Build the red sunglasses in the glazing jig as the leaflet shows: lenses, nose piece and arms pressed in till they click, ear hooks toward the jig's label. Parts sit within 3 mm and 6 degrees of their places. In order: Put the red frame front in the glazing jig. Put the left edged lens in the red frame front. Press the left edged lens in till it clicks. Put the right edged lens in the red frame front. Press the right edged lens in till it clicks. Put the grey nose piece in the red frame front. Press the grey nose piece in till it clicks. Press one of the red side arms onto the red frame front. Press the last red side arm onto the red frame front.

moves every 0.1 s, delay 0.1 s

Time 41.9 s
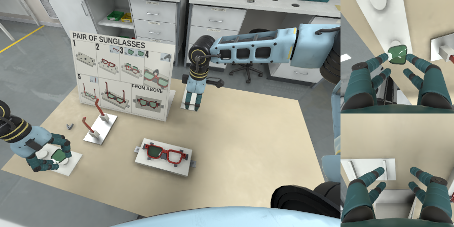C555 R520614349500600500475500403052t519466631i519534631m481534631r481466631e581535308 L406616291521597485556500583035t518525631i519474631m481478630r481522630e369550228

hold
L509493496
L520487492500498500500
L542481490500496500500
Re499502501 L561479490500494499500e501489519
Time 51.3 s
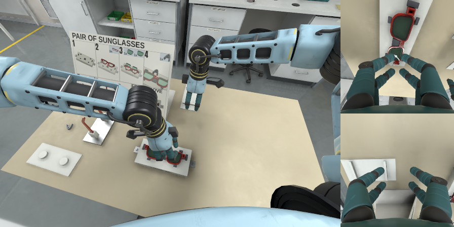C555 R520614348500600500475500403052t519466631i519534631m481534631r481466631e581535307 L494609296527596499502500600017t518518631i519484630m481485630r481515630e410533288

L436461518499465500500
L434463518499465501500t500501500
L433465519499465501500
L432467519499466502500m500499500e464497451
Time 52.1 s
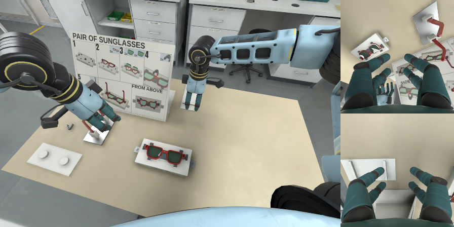C555 R520614349500600500475500403052t519466631i519534631m481534631r481466631e581535308 L448586311519596518428501569028t518522631i519478631m481478631r481522631e378528256

L428483521499465502500
L427488522499464502500
L427494522499464502500
L427502522500464501500
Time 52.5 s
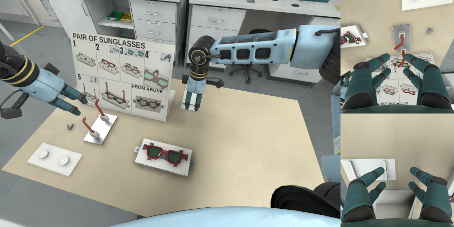C555 R520614349500600500475500403052t519466631i519534631m481534631r481466631e581535308 L424580319510597523406502535028t518522631i519478631m481478631r481522631e373532245

L429512521500465502500e497507493
L433528519500466502500e498507497
L439542518499470502500
L452557514500478501500
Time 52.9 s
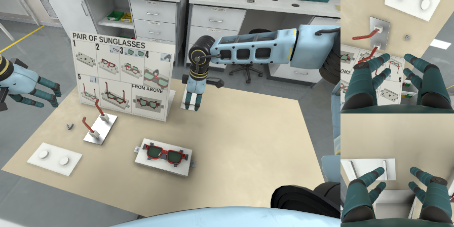C555 R520614349500600500475500403052t519466631i519534631m481534631r481466631e581535308 L400586326500597524400502495028t518522631i519478631m481478631r481522631e372535242

L465565510500486501500
L479563505
L489554501
L496538499
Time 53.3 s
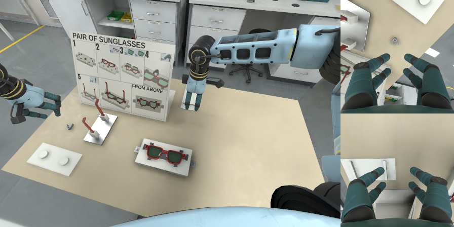C555 R521614349500600500475500403052t519466631i519534631m481534631r481466631e581535307 L388607330496597523402501479028t518522631i519478631m481478631r481522631e372540244

L500525499
L501515499
L501510499
L501507499
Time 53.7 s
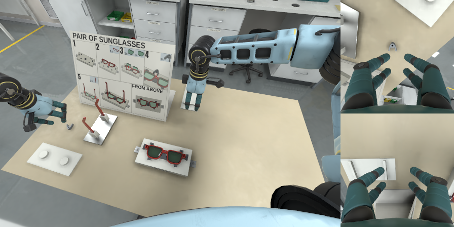C555 R520614349500600500475500403052t519466631i519534631m481534631r481466631e581535308 L387616330496597523402501479028t518522631i519478631m481478631r481522631e371542245

hold
hold
L500500499
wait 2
L501499499
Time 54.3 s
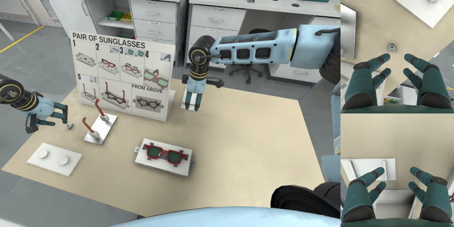C555 R520614349500600500475500403052t519466631i519534631m481534631r481466631e581535308 L387617330495597524402501478028t518522631i519478631m481478631r481522631e372543245

hold
hold
hold
hold
L502499499
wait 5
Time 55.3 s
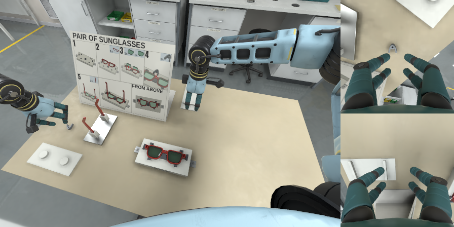C555 R520614349500600500475500403052t519466631i519534631m481534631r481466631e581535308 L387617330495597524402501478028t518522631i519478631m481478631r481522631e372543245

hold
L504503501500501501500
L507508503500502501500
L509515504500504501500
L509519504500504500500
L507520502
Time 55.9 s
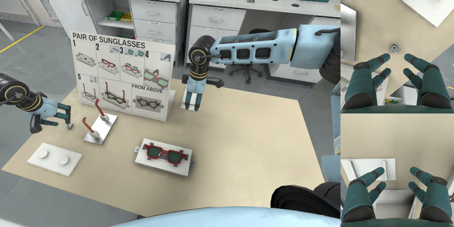C555 R520614349500600500475500403052t519466631i519534631m481534631r481466631e581535308 L389620331495597523402500480028t518522631i519478631m481478631r481522631e372543248

L504518500t500494500i500505500m500505500r500495500
L502513499t500490500i500510500m500510500
L501507499t500495500m500504500r500495500
Lt500495500i500504500m500505500r500495500
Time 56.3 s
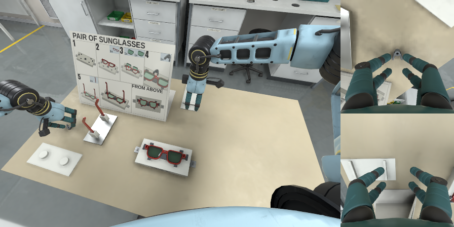C555 R520614349500600500475500403052t519466631i519534631m481534631r481466631e581535308 L391627332496597523401500483019t518517631i519482631m481482631r481519631e373545250

Lt500501500i500499500m500504500r500495500
Lt500497499i500504499m500503499r500497499
Lm500502499r500498499
Lt500496499i500506498m500502499r500498499
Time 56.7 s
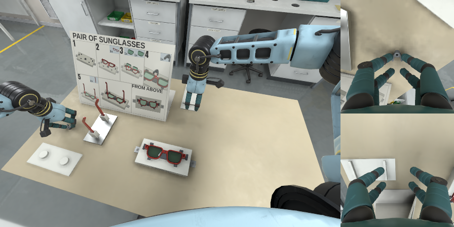C555 R520614349500600500475500403052t519466631i519534631m481534631r481466631e581535308 L391627332496597524401500483015t518515631i519484631m481487630r481513631e373545251

hold
L500498499
L500495499
L501490499
L501486499
L501482499
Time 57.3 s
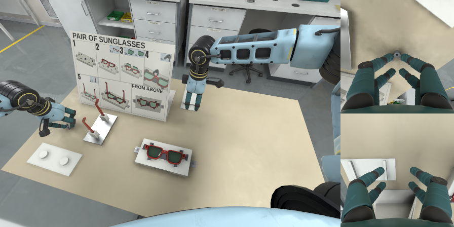C555 R520614349500600500475500403052t519466631i519534631m481534631r481466631e581535308 L390626332496597524401500483014t518515631i519485631m481489630r481512630e373545250

L501481499
L501483499
L501487499
hold
